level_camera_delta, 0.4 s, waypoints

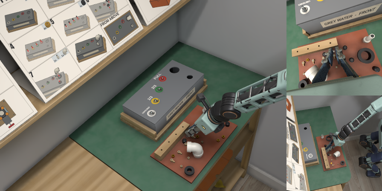R 89 1032 798, -40 85 34, 65 0 76, 12. Base. Camera 1871, -7 71 70, 100 10 0

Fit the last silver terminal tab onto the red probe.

R500503500500500500500
